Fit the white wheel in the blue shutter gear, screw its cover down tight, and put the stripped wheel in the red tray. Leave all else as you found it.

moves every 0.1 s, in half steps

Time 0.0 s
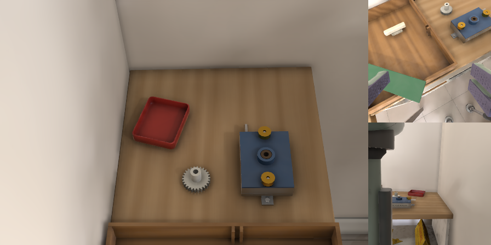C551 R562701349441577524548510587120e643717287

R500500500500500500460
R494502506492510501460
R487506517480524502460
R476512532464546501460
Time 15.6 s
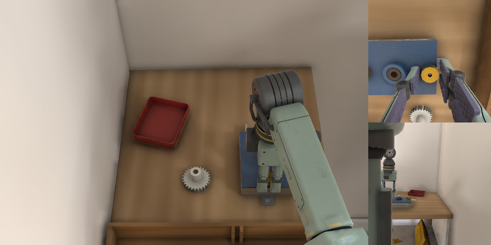C551 R526734399500600500486500401031e556693316

R500500500500546500500
hold
hold
hold
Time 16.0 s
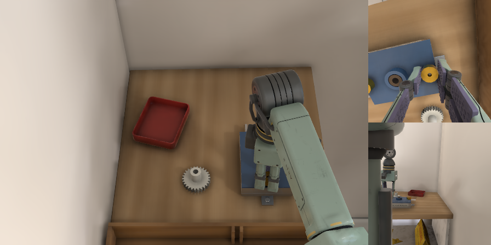C551 R526734399500600500476500403026e556693316

hold
R500500500500468500500
R500500500500420500500
R500500500500388500500
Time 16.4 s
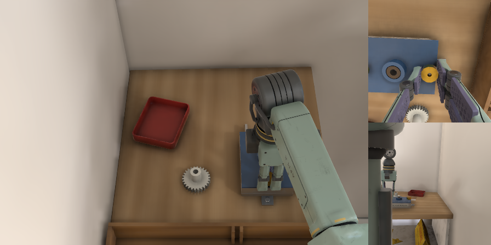C551 R526734399500600500512500401025e558690316

R500500500500378500500e518464503
R500500500500376500500e508482501
R500500500500374500500e502494502
R500500500500376500500e500500500
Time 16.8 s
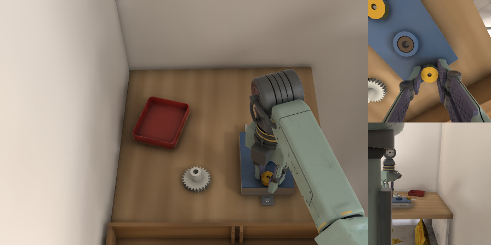C551 R526734399500600500579500439025e560684316

R500500500500376500500e502498500
R500500500500376500500e500500500
R500500500500376500500e496508500
R500500500500378500500e502496500
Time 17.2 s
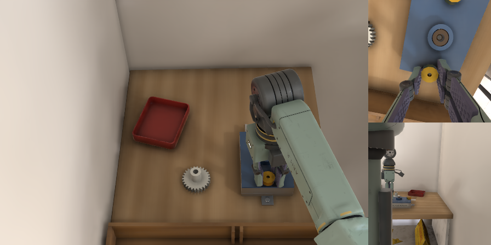C551 R526734399500600500597500524025e560685316

R500500500500376500500e502496500
R500500500500374500500e498502500
R500500500500376500500e502496500
R500500500500378500500e500498500
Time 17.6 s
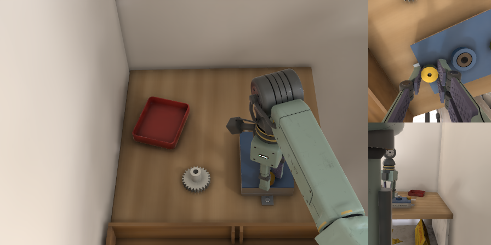C551 R526734399500600500532500595025e560684316

R500500500500376500500e498504500
R500500500500376500500e500500500
R502500500500374500500e500502500
R502500500500376500500e502498500
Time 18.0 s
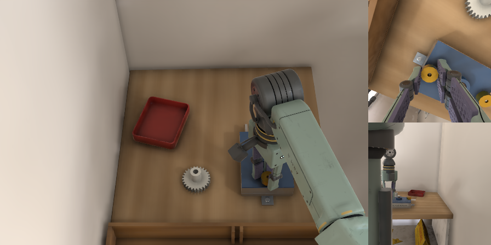C551 R526734399500600500455500590025e560684316

R500500500500376500500e502494502
R500500500500376500500e502496502
R500500500500376500500e506488502
R500500500500406500500
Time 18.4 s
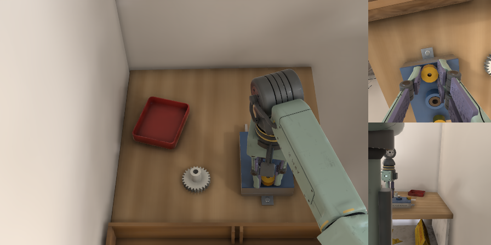C551 R526734399500600500401500511025e561683316

R502500500500456500500
hold
hold
R500500500500502500510
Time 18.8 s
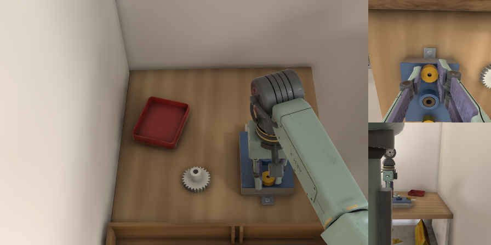C551 R526734399500600500400500501025e562680317

R500500500500502500509
hold
R500500500500500500500
hold
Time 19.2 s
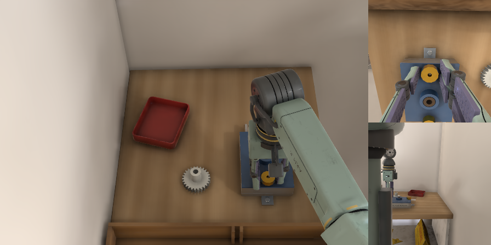C551 R526734399500600500400500501034e562681317

R500500500500530500500e488520499
R500500502500580500500
R500500500500614500500
R500500500500620500500e470556502
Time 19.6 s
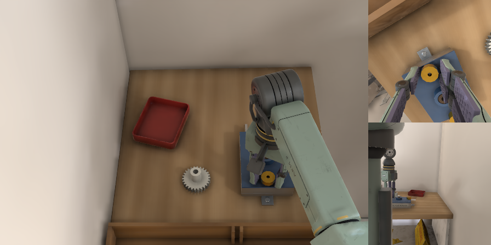C551 R526734399500600500418500557034e559687316

R500500500500620500500e480536504
R500500500498622500500e488520503
R500500500500624500500e498500502
R500500500500626500500e498504500
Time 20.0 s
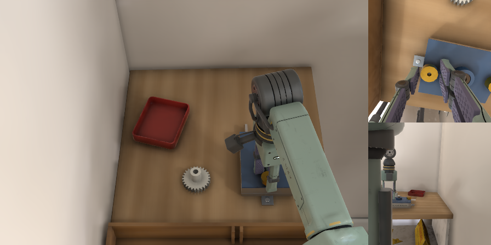C551 R527734399500600500482500598034e556693316

R500500500500622500500e502496500
R500500500500622500500e500500500
R500500500500622500500e498504500
R500500500500622500500e500500500
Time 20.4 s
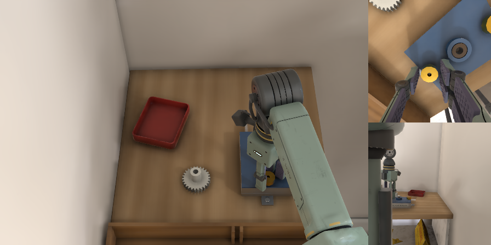C551 R526734399500600500566500575034e555693316

R500500500500622500500e502496500
R500500500500624500500e502496500
R500500500500622500500e502496500
R500500500500624500500e498504500
